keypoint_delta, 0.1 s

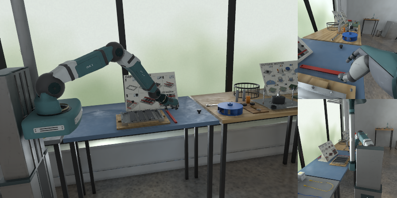R 123 483 1426, -1 78 62, 100 0 2, 29, tips 15 16 124, 15 77 126, 7 44 74. Base. Camera 573, -2 27 96, 100 6 0

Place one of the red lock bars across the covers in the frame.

R499499500495500500504500500t500499500i500500500m500500500 B547500500
